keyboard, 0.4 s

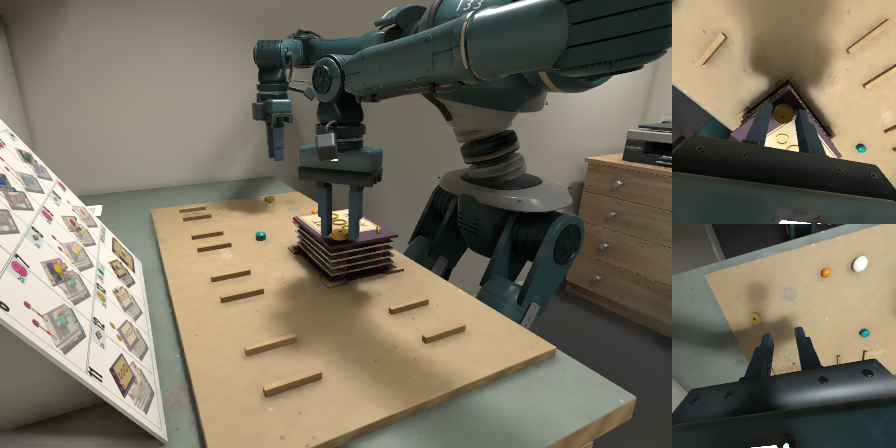R -138 153 944, -1 100 0, 45 0 -89, 30. L 5 205 577, -1 100 0, -91 0 42, 33. Base. Camera 1097, 0 32 95, 100 1 0

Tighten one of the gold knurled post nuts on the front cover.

L> x19
